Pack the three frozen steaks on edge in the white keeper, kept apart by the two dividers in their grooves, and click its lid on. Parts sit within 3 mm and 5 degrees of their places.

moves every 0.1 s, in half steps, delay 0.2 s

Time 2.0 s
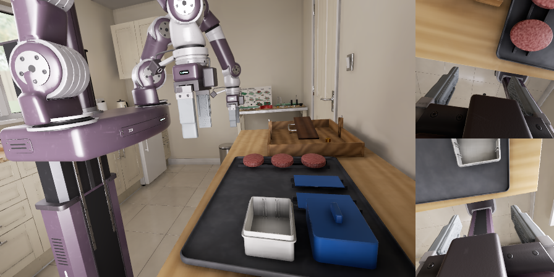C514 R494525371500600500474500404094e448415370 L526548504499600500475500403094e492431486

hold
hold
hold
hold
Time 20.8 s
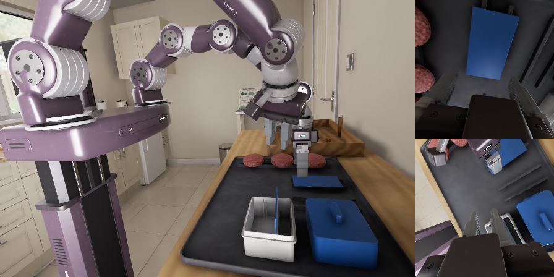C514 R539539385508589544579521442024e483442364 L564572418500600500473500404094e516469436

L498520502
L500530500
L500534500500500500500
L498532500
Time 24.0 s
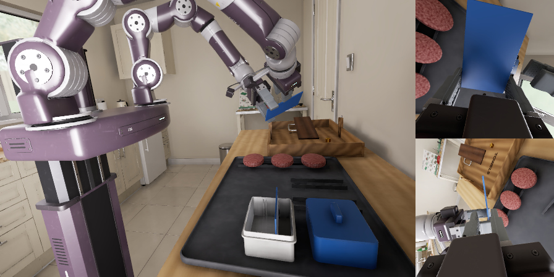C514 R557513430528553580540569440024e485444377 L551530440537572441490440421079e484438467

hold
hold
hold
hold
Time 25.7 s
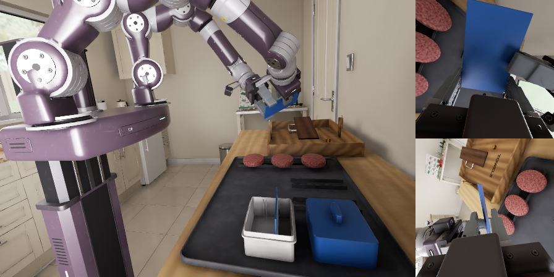C514 R561517439528552581538571441024e487449381 L550529440537571440490438422079e483437467

hold
R496498497500500500476
hold
hold
hold
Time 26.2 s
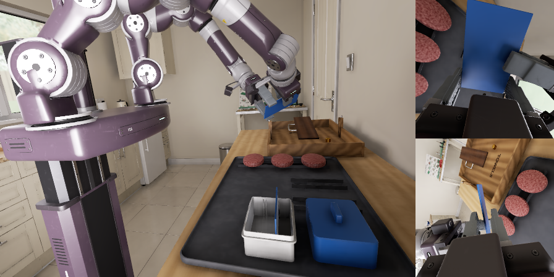C514 R561518439529552581538571441024e488450382 L550529440537571440490438422079e483437467

L498498498500500500515
hold
R498496500
L496498499
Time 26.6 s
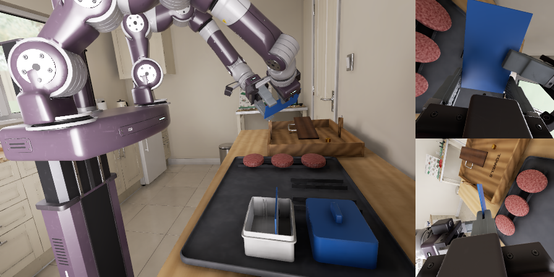C514 R561518439528552581538571441002e488450382 L550529440537571440490438422083e483437467

R496498497498500500500 L496494501
R489504484496496497500 L488480512
R481508470493490495500e499502492 L479468527500498500500e486470510
R472514454487486494500 L472464544501494504500
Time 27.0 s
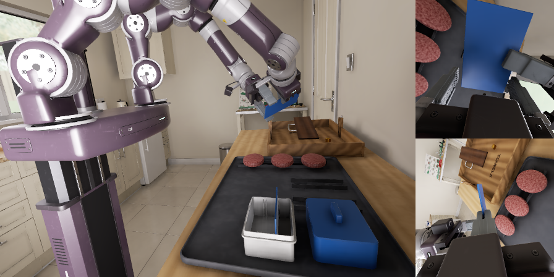C514 R561518439528552580538571440002e488450382 L550529441537571440490438422094e482437468

R468520441481482492500 L470470553502488513500
R465524437479480492500 L478500545505480519500
R466524433479480490500 L490530533506474523500
R466524433479480490500 L495544526506472525500
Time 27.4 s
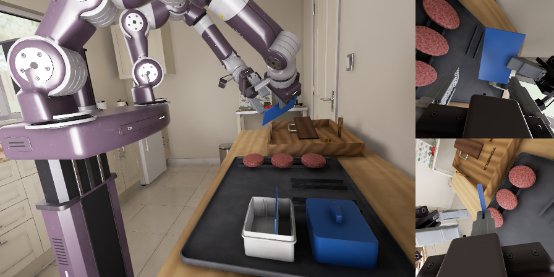C514 R556521430523558578548563438002e486448378 L545522450537572442497438421094e478430470

R465524435479480492500 L496546524506472525500
R463524434479480492500 L493546525506472523500
R463522434479478490500 L493544525506472523500
R463522434479478492500 L494544523506472523500
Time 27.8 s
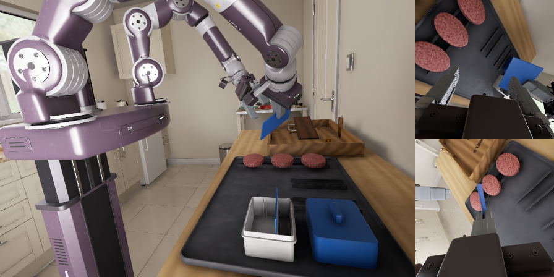C514 R549527416517569571561549438002e484446372 L544531456534581452524443421094e481431471

R466524433479480492500 L494544523506472523500
R466524433479480490500 L494546523506472523500
R466524433479480490500 L494544523506472523500
R466524433479480492500 L494542523506472523500
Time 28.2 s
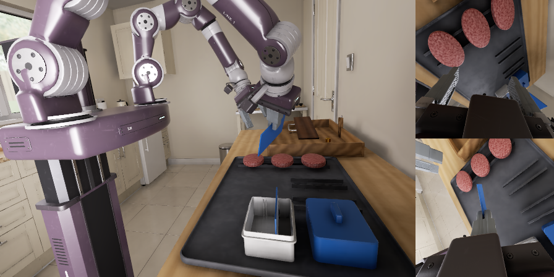C514 R542532401512578562573535442002e482443367 L543541462527588462551453428094e488434473

R466522433479480492500 L492544523506472523500
R466522433479480492500 L492544523506472523500
R466522433479480490500 L492544523506470523500
R468522433479480490500 L492542523506470523500
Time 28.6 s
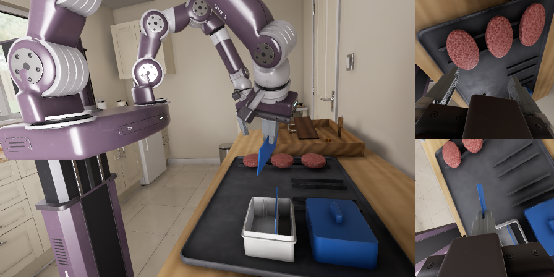C514 R535538387510585551584521449002e479442363 L542551467517594470572468439094e497438475

R466522433479480492500 L492542521506472523500
R468524433479480492500 L494542521506474523500
R470528440481482492500 L492540521506474523500
R478528455485486493500 L493530517505478517500
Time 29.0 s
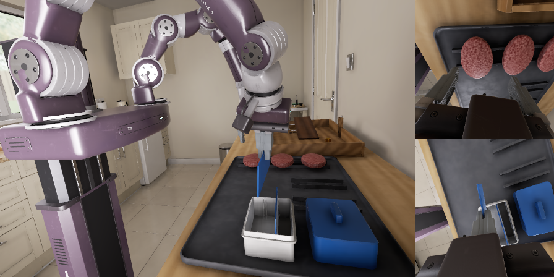C514 R528543372509592539591508460002e476440359 L541562472505597476589485456094e506445477

R487526473491492496500 L494520511504484511500
R492516488e514502492 Le520508504
L498502500
L498500500500500500500
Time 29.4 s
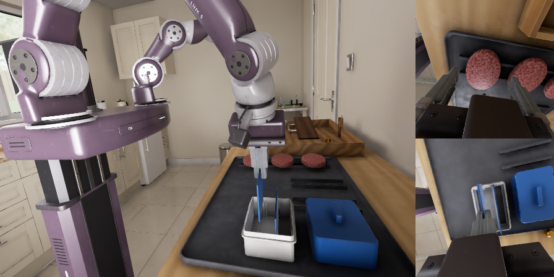C514 R523549362510595530595500469002e475442356 L540569476494598480596499471094e511452479

hold
L498496500
hold
hold
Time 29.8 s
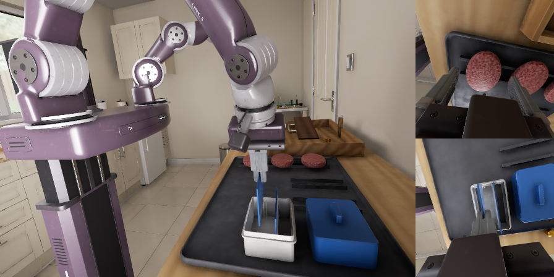C514 R523550362510595530595500469002e477441356 L540570477494598480596500472094e512452479

L500498498
R500500498
L498496498
R498498500
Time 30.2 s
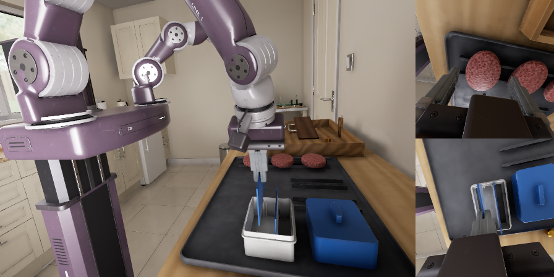C514 R523550362510595530595500469002e477441356 L540569476494598480596500472094e512452479

L498498500
hold
R496500499
R496506499
R496510499500500498500
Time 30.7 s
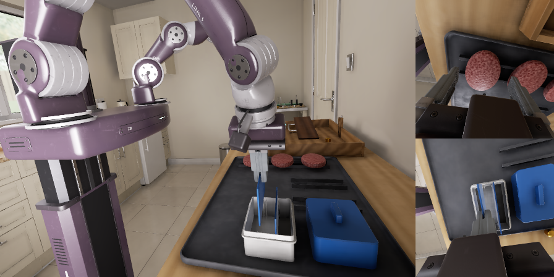C514 R523550362510595530595500469002e477441356 L540569476494598480596500472094e512452479

R496512499
R496510497
R497510495
R497508495
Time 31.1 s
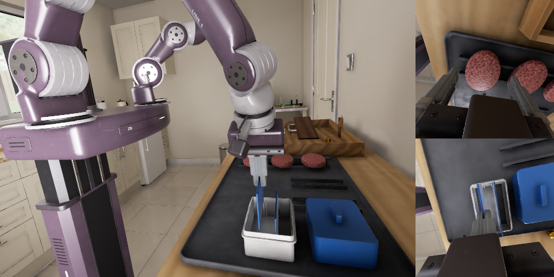C514 R523553362510595530595499469002e477443355 L540569476494598480596500472094e512452479

R497506495
R497502495
hold
hold
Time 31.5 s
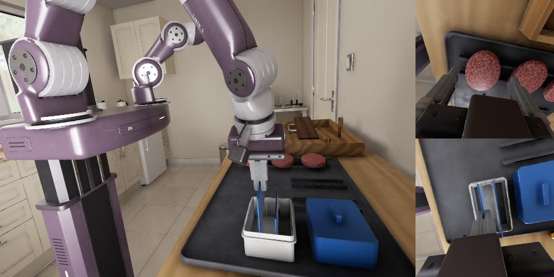C514 R523555361510595530595499470002e478444355 L540569476494598480596500472094e512452479

R496500499496500501500 L498502500
R496502501493500503500 L496508499
R497504504493500503500 L496514499
R499504504491500502500 L496518499500502500500
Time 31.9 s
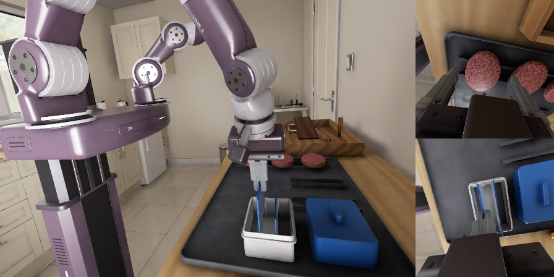C514 R523555361510595528595499469002e478444355 L540570476494598480596500472094e512452479

R499506504491500502500 L496522499
R499512504493500503500 L498526502
R500522502494500501500 L498524500
R500532502494500501500 L498520500
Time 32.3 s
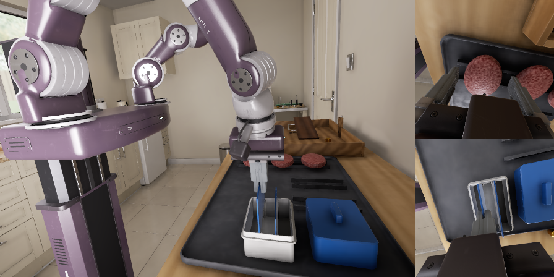C514 R523557362508597523595500470002e479444357 L540575476494598480596500471094e514456480

R498536502 L496516499
R496534499 L496512499
R498526500 L498506498
R498516500 L498504498
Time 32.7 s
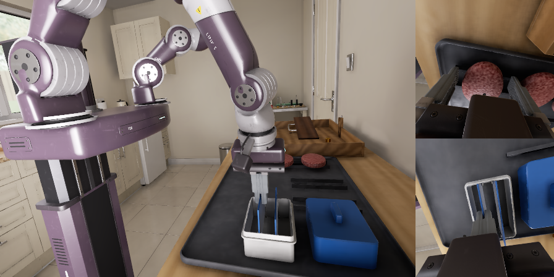C514 R524564363507598519595500470002e483449359 L540579477493598480596500471094e515460480

R498506500
hold
hold
R496502499498500502510 L498498500500500500460
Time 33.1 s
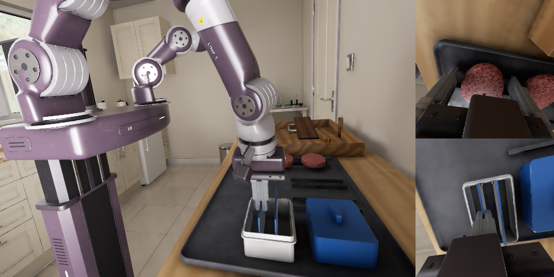C514 R524567363507598520595499470002e484452358 L540581476494598480596500471094e516461480

L498498500500500500460
R498500498500500500500 L498498500500500500460
L498498500500500500490
R498494500 L498494500500500500490
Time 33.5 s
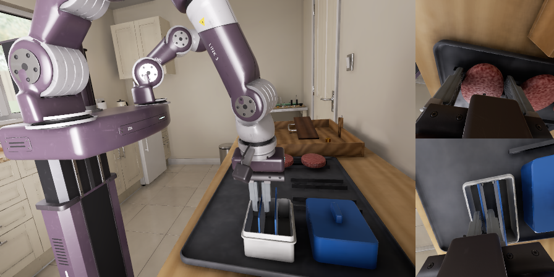C514 R523568363506598519595500470012e484452359 L540581477493598480596500471078e516461480

R498482500 L498482500500500500490
R497466504 L500468500500502498500
R500454524506504503500 L502458502499510492500
R505450548511508506500 L505454505499518486500
